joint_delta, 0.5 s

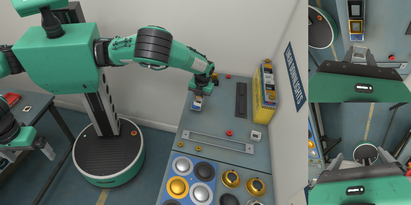R joints 110 11 -90 82 -72 96 -107, 576 39 1115, 0 0 -100, 0 -100 0, 110. L joints 124 23 105 123 -104 -51 13, 183 637 898, 1 0 -100, 50 87 0, 39. Torso joints 584. Base. Camera 880 430 1633, -69 -2 -72, 3 100 -6

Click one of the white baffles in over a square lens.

R500501500499500500499500 L529653393469511480423492 B500500500
